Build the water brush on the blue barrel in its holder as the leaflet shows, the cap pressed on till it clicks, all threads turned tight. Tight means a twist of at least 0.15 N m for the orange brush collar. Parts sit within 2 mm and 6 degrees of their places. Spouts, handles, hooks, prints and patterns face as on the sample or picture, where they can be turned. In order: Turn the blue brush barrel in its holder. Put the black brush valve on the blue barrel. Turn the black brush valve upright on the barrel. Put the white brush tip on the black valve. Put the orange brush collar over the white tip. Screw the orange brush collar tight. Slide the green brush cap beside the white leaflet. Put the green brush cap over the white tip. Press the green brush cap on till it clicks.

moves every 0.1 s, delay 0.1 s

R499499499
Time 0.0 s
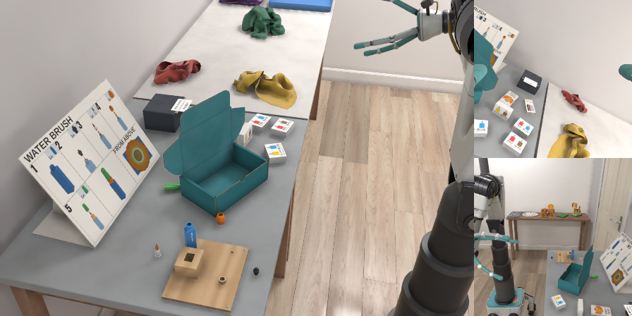C536 R583626567408526531531499595175t500404700i583548700m417548700e647667478

B500499504
B501495516
B503491531
B504486545
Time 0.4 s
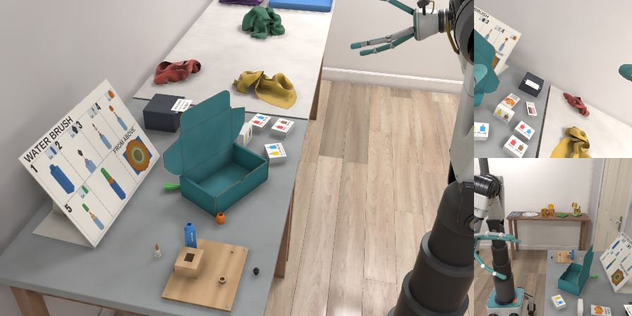C536 R576626567407525526527499596175t500404700i583548700m417548700e644667482

B505483557
B505481565
B506480569
B506480570
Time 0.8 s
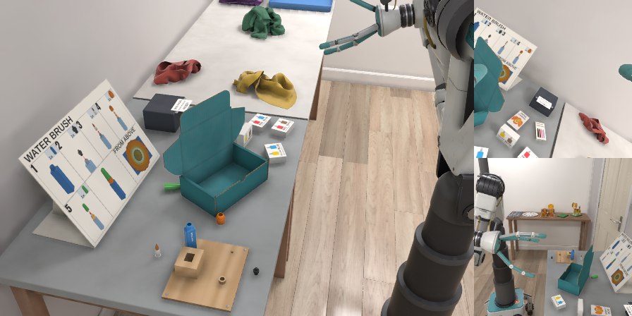C536 R548626568404526508508499600175t500404700i583548700m417548700e631667496

B506481567
B505483560
B504486549
B503490536
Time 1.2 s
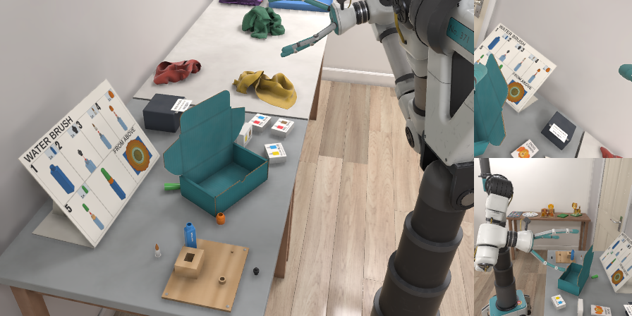C536 R522626562404526490490499599175t500404700i583548700m417548700e617667506

B502494521
hold
hold
hold
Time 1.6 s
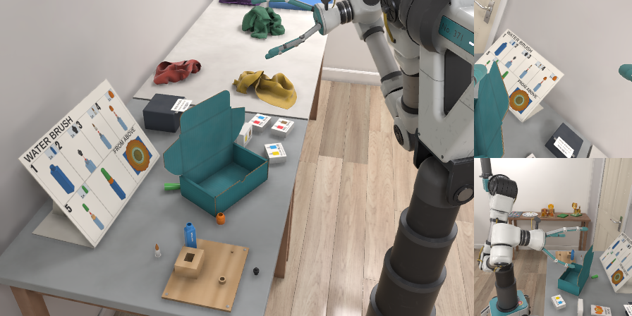C536 R516626560404526487486499599175t500404700i583548700m417548700e613667508

hold
hold
R498496501499500498500t500501500i499499500m501499500
R497491501497500496500t500507500i494497500m506497500
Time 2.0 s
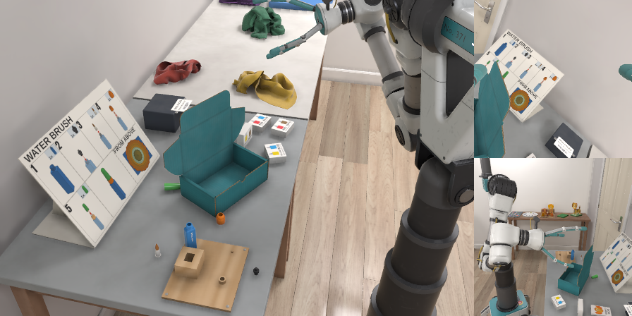C536 R517626560404526487486500599175t500404700i583548700m417548700e614667508

R495485502494499492500t500512500i490494500m510494500
R492480502491499489500t500511500i490495500m510495500
R490477500488499486500t500511500i491495500m509495500
R488478496486500483500t500511500i491495500m509495500
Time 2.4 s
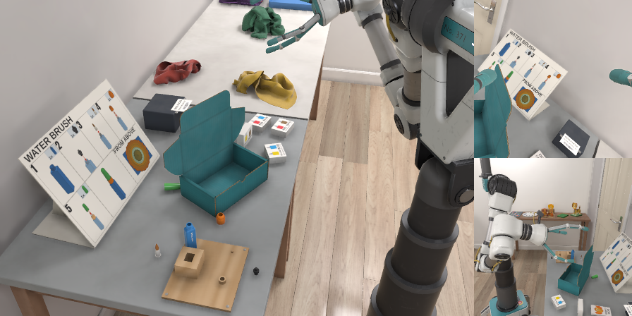C536 R515621560408535483486510599149t500419700i570541700m430541700e615662522

R487482489484500481500t500511500i491494500m509494500
R486488483484501480500t500511500i491494500m509494500
R485495477484502480500t500511500i491494500m509494500
R485501472485503480500t500511500i490495500m510495500
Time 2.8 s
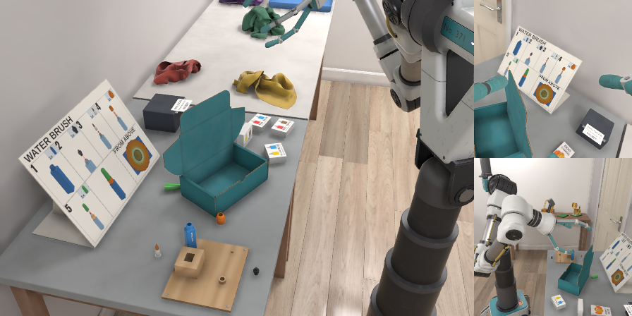C536 R511618556417550476491530595120t500435700i558533700m442533700e615652541

R485507467485505480500t500511500i490495500m510495500e490480531
R485513463486506479500t500511500i490495500m510495500e488482527
R485518458487506479500t500511500i490494500m510494500
R484521455487507479500t500512500i490494500m510494500
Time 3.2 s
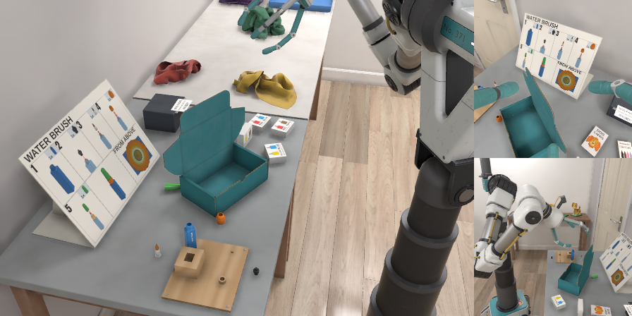C536 R507623545428564471504545589090t500450700i545526700m455526700e612646550

R484525451488508478500t500512500i490494500m510494500
R483529449489509478500t500512500i490494500m510494500
R482532446490509478500t500512500i489494500m511494500
R481535444491510479500t500513500i489494500m511494500
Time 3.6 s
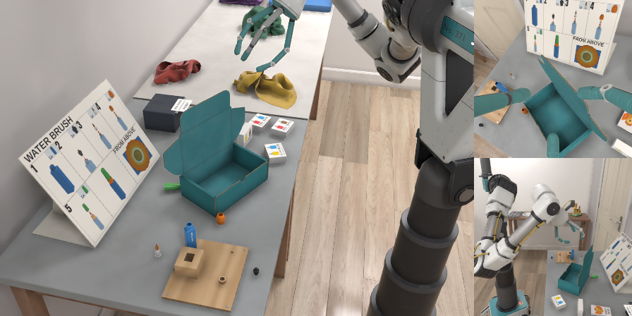C536 R502633529443576468524553582059t500466700i532518700m468518700e606641557

R480537442493511479500t500506500i490494500m511494500
R480539441494511479500t500505500i495497500m505497500
R479540441495511480500t500505499i495497499m504497499e449487516
R479541440496512481500t500515496i485491495m515491495e444487512
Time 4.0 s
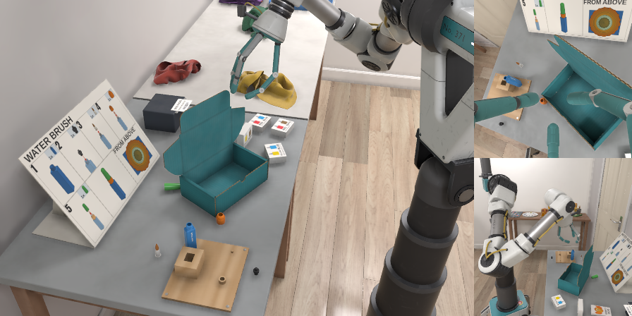C536 R497646511458585468546550574037t500476700i522513700m478513700e592636564

R478542440498512481500t500499500i499499500m501499500e436488507
R478542441500512482500t500495501e431490500
R477543442502512482500e427497488
R476543443503513483500e427509473
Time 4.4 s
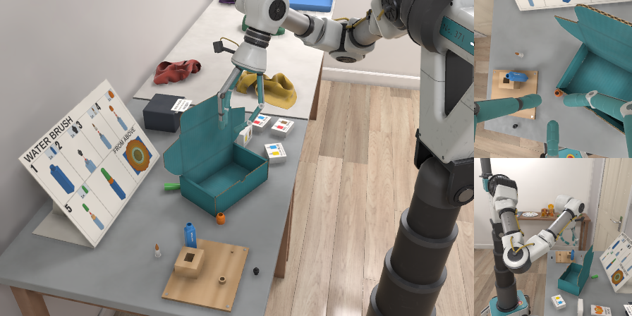C536 R490660492472592472565539566034t500476699i520512699m480511699e569632565

R474542442505512484500e427512463
R472542442507512484500e427508459
R470541443509512485500e427504452
R468540445511511486500e429499448
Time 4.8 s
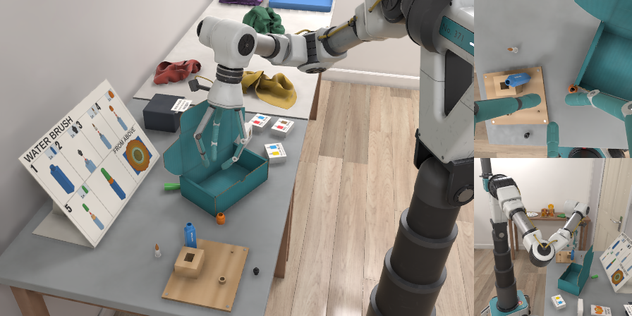C536 R481675475487597482579521557035t500476699i521512700m479512700e544636551

R468537450512510488500e435494448
R469531457513509491500e442488451
R475523467511507494500e454485462
R482515477508505496500e467485474
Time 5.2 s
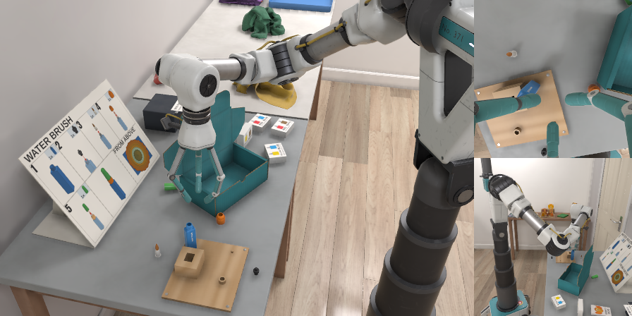C536 R472686461498600496586504550035t500476699i521512700m479512700e524634534

R490508487e481489486
R496503495502501499500
hold
hold
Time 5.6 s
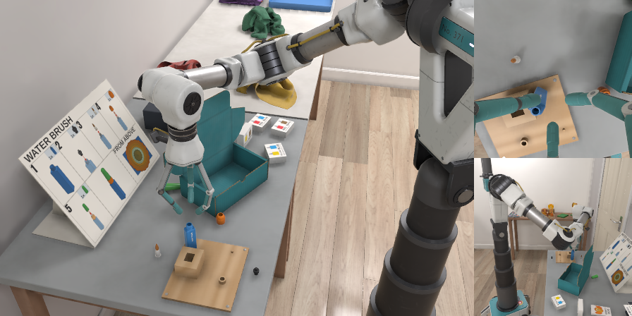C536 R469688458501600500588499548035t500476699i521512700m479512700e519631531

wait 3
R502498498
hold
R502498498
hold
hold
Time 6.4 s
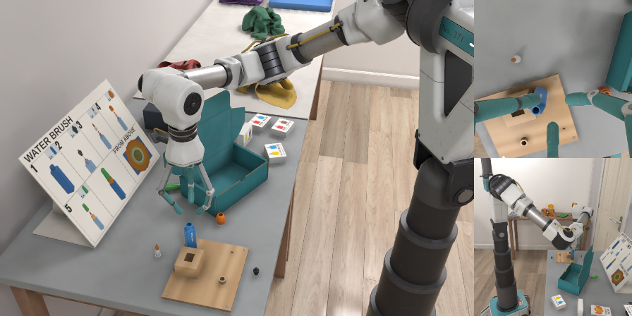C536 R469688458500600500587500548035t500476699i521512700m479512700e519631530

R501498499e497494504
Re492483509
R501498499e488472513
Re486466515
Re485463514
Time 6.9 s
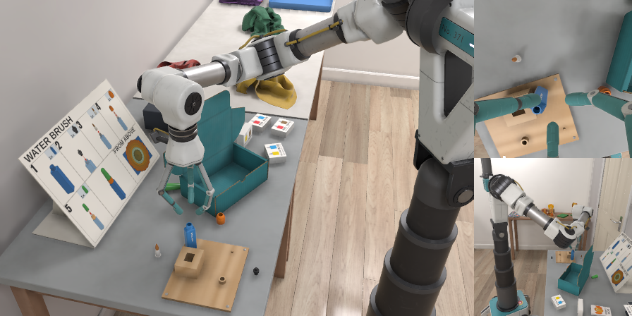C536 R469688458500600500587500549035t500476699i521512700m479512700e516624533

Re486463513
Re486463510
Re487463509
Re488463507
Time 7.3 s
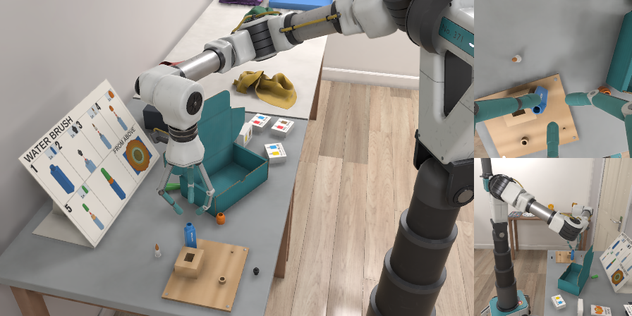C536 R469688458500600500587500549035t500476699i521512700m479512700e512615536

Re488463505
Re488463502
Re489464501
Re491468500
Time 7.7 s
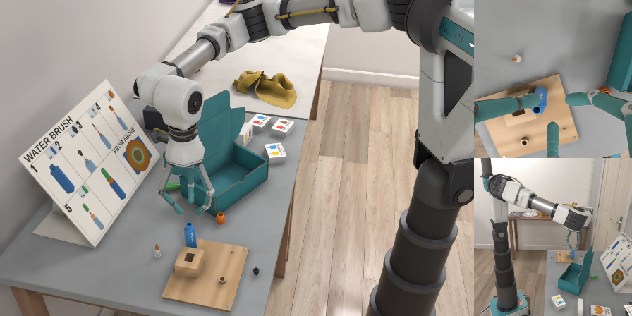C536 R469688458500600500587500549035t500476699i521512700m479512700e507600537

hold
hold
hold
hold
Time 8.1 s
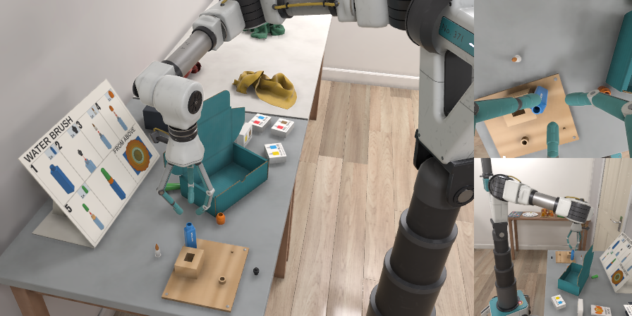C536 R469688458500600500587500548035t500476699i521512700m479512700e505595537

hold
R501499496
R501500491500499500500
R501503485500498500500
R501506481
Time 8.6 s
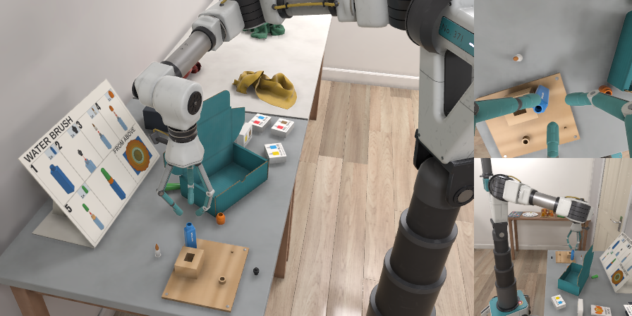C536 R469688456501600500587500549035t500476699i521512700m479512700e504596535

R501512482500498501500
R501517486500498501500
R501523492
R501525496
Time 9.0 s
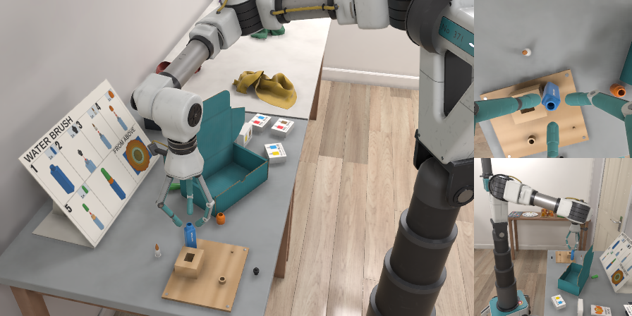C536 R469694451500600500586500551035t500476699i521512700m479512700e503599531

R502522498
R502517499
hold
R501504500
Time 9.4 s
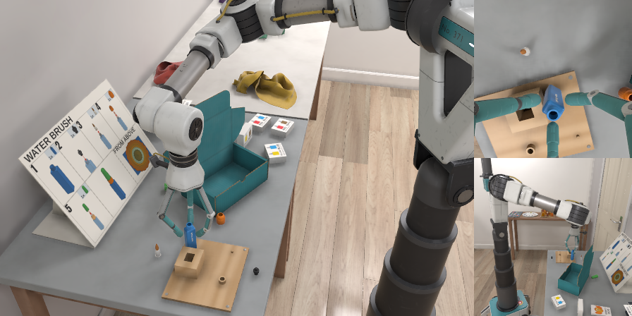C536 R469700451500600500586500551035t500476699i521512700m479512700e503601529

hold
hold
hold
Rt500502500i497499500m503499500
Rt500504500i496498500m505498500
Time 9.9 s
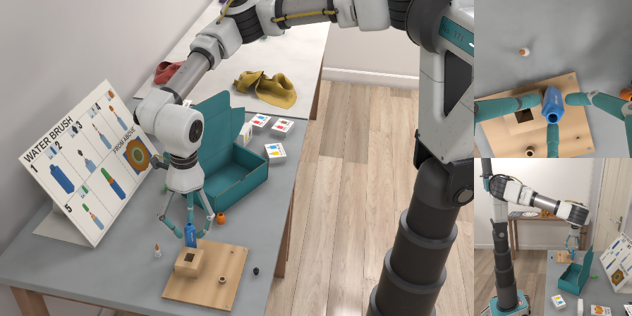C536 R469700451500600500586500551034t500477699i520512700m480512700e503602529

Rt500504500i496497500m504498500
Rt500504500i496497500m504497500
Rt500504500i496497500m504497500
Rt500504500i495498500m504497500
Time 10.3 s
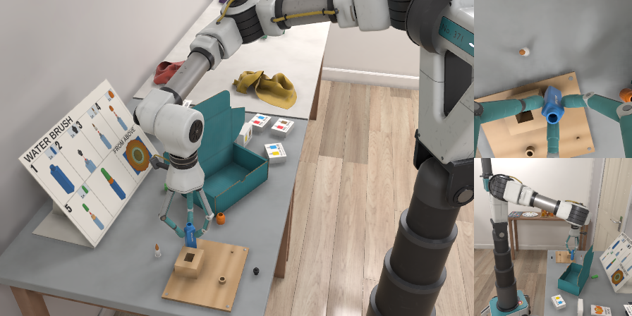C536 R469700451500600500586500551022t500482699i515508700m485508700e503602529

Rt500500501i498500499m502499499
Rt500504498i493497497m507497497
Rt500508496i488493495m512494495
Rt500510496i486492495m514493495
